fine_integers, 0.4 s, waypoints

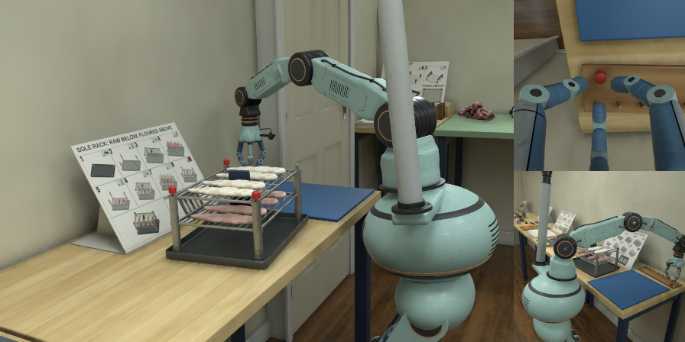R 598 -280 62, -1 1 -100, 53 85 0, 32, tips 0 -24 147, 20 12 146, -21 12 146. Base. Camera -371 1406 495, 48 -85 -23, -88 -48 -4
59847,-27988,6221,-8707,-30085,-88,3155,0,-2414,14675,2048,1173,14647,-2055,1157,14639,0,0,0

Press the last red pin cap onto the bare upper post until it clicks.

59796,-27829,3435,-8714,-30087,-82,3235,0,-2393,14591,2110,1185,14613,-2080,1242,14610,-3,14,0
